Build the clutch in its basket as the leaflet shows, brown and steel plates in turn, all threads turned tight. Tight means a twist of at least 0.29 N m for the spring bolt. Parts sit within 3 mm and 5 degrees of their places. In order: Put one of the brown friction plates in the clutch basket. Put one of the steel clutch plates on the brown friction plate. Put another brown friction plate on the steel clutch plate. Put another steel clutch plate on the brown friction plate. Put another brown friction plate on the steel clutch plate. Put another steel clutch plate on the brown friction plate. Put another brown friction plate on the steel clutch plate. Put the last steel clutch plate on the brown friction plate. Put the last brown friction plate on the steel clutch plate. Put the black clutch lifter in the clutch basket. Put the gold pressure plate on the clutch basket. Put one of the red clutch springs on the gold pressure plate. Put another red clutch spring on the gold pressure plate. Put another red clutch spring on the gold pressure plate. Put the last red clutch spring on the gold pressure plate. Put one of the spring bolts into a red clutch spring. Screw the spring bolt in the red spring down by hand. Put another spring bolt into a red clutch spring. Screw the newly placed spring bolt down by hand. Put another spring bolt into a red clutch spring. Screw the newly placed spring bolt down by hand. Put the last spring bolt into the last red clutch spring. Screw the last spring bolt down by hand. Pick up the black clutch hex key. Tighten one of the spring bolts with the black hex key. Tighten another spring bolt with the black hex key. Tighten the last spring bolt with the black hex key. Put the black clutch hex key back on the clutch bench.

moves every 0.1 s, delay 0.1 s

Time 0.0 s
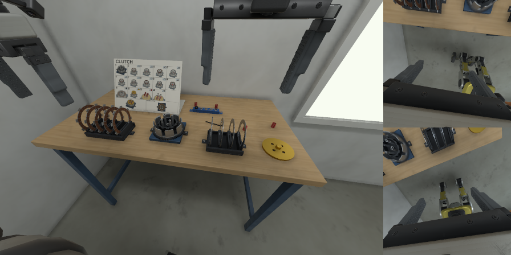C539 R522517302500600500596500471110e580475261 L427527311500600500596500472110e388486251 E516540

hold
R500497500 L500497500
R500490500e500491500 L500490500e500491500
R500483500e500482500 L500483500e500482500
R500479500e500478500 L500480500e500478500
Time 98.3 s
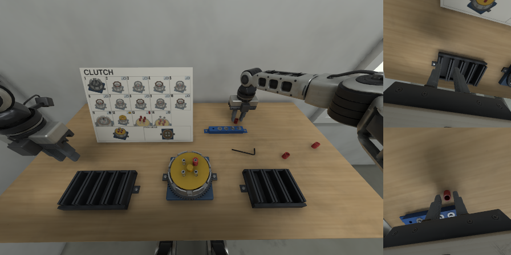C547 R557607367500600500600500500017e584533303 L411582300500600500600500500030e371527240 E500547

hold
R500499500
R500495500
R499490499
R494483492
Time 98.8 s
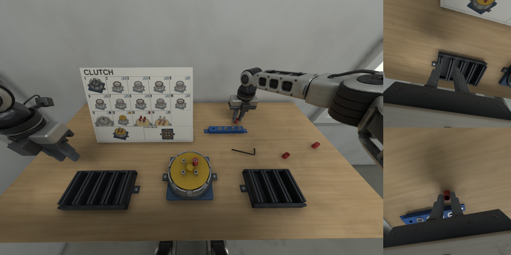C547 R557606367500600500600500500017e585532303 L411582300500600500600500500030e371527240 E500547

R487479481
R478479468e519481492
R470481457e517480491
R466482452e515483491
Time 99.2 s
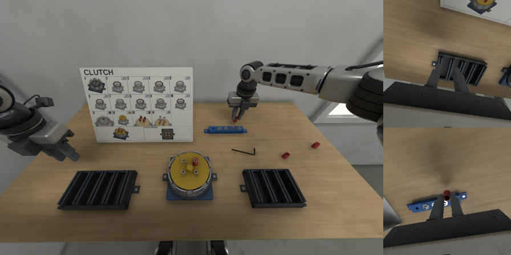C547 R551599359500600500600500500017e590527301 L411582300500600500600500500030e371527240 E500547

R465483450e509487494
R465482450e503486497
R465482450e499486499
R464482451e494487502
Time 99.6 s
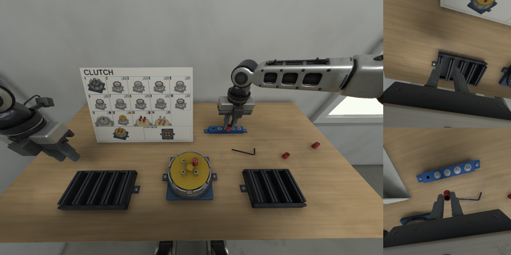C547 R537591339500600501600500500017e595520298 L411582300500600500600500500030e371527240 E500547

R464483451e490487504
R465482451
R465482451
R466483452
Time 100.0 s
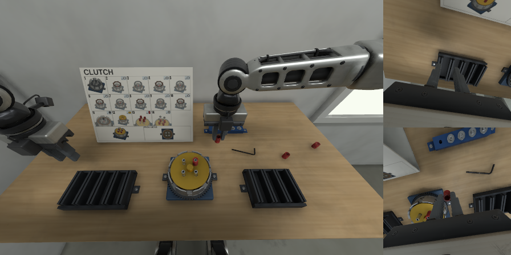C547 R522583318500600500600500500017e590514300 L411582300500600500600500500030e371527240 E500547

R467485454
R473493463
R480504473e478497507
R487513481e482500505
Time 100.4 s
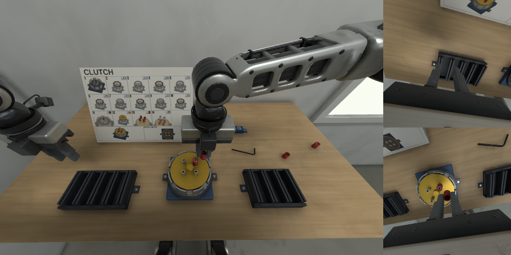C547 R508577298501600500600499500017e577510304 L411582300500600500600500500030e371527240 E500547

R491516486500500501500e487504504
R495511493e494506503
R498504498
hold
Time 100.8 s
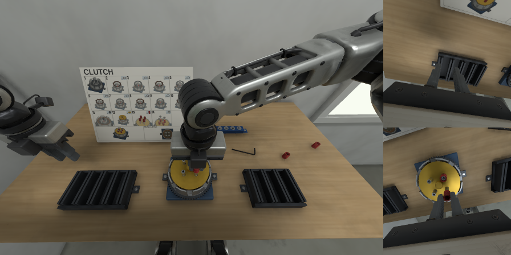C547 R504582292500600500600500500017e573511305 L411582300500600500600500500030e371527240 E500547

hold
R500502500
R500504501
R500507501500499500500
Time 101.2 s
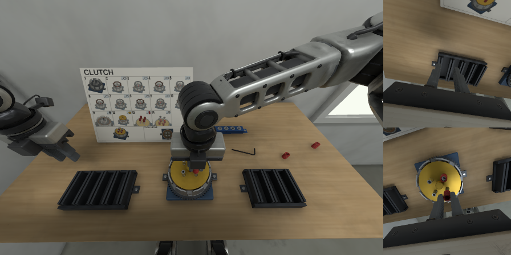C547 R504583293500600500600500500017e573512306 L411582300500600500600500500030e371527240 E500547

R500508500
R500514500
R500518500
R500513500
